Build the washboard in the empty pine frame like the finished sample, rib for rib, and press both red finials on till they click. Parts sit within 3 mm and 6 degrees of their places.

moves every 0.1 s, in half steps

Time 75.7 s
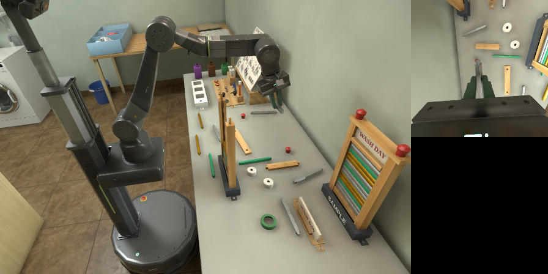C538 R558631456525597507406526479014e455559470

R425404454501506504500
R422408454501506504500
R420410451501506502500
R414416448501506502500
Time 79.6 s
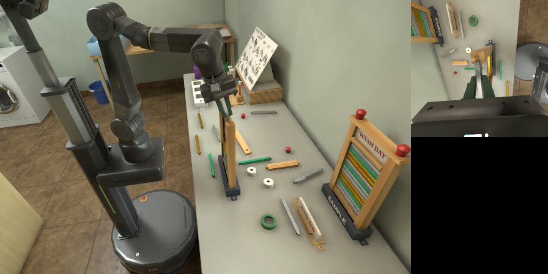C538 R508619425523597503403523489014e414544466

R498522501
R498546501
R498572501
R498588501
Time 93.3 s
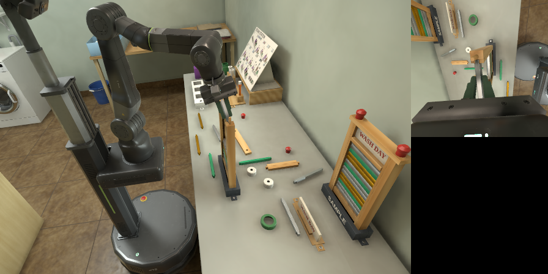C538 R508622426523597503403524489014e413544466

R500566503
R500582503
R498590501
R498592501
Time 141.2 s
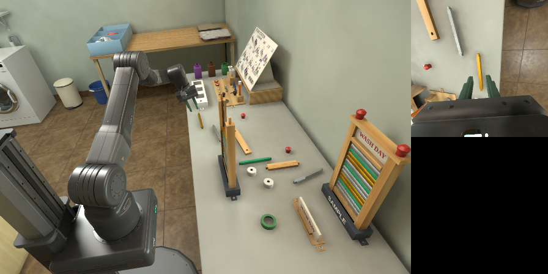C538 R467680537526597504405526485028e425580458

R513546502500498500500
R520572501
R523582501502498499500
R520578501
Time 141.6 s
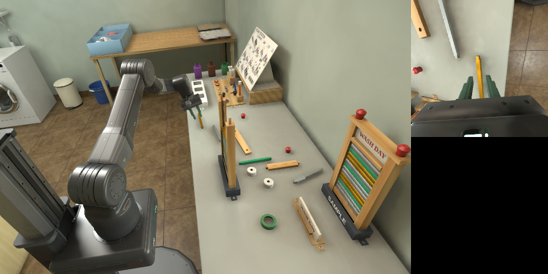C538 R471696538526597504405526484028e428589462

R517562501
R513544502
R508530501
R504514499
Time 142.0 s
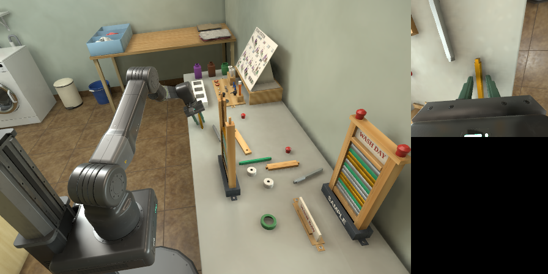C538 R474705539526596504405526484028e430598464

hold
hold
R500498497500500500472
hold
hold
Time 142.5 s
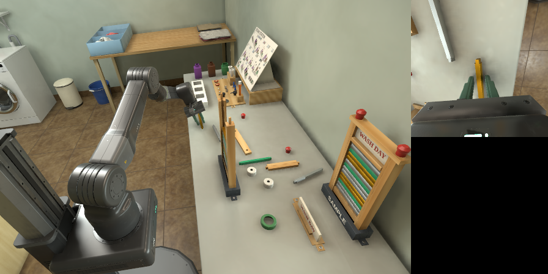C538 R474705539526596504405526484015e430598464

hold
hold
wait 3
R499472496
R499442490
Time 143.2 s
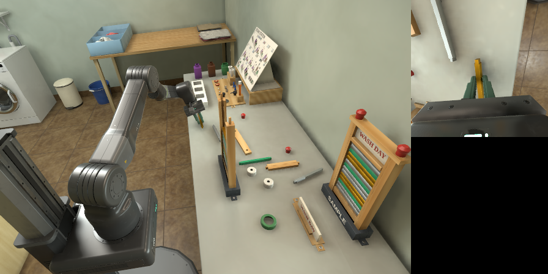C538 R474702539526596505405526484014e430597464

R505412472
R509398450
R514390431
R515390420501502502500
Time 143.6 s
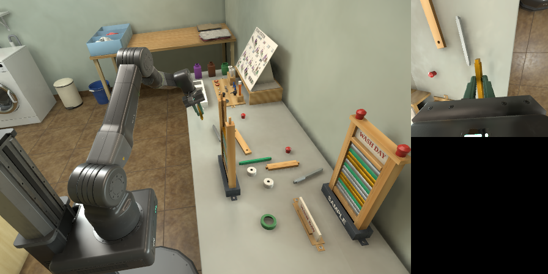C538 R476681527526596505405526484014e430577455

R515394415
R515394415
R515396415
R516394412500502500500
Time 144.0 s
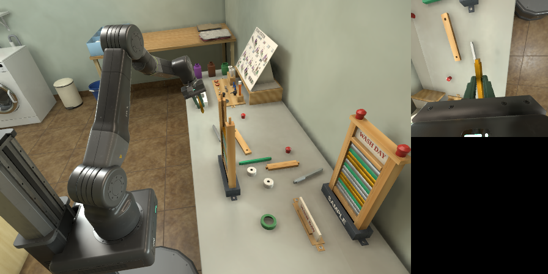C538 R480658510526597506405526485014e431555438

R517396410
R518396412500502500500
R520398411
R520400408500502500500
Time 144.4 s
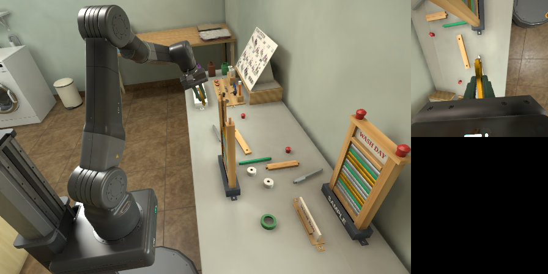C538 R484637491526596506404526486014e429538419

R522402406501502502500
R526406405
R528410401500502500500
R531414398500502500500
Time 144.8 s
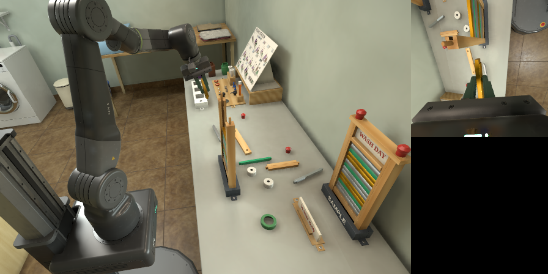C538 R489617470525597507404526488014e426528398

R535420395500502500500
R540428391
R544438387500502500500
R547450384
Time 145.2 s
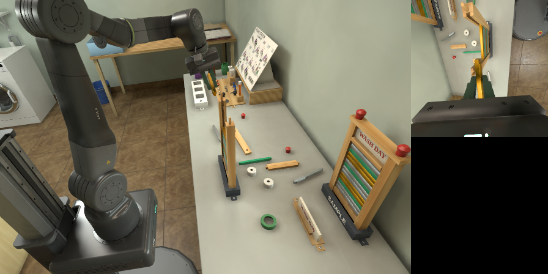C538 R498603447525597507404525489014e422523380

R550470381500502500500
R548488388
R536518417
R523542450
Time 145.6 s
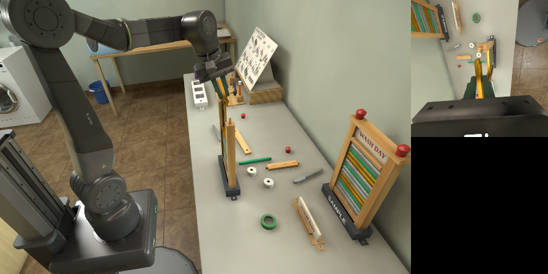C538 R506603427525597507404525490014e420521371

R511542479
R503528495500500500500
hold
R499504498
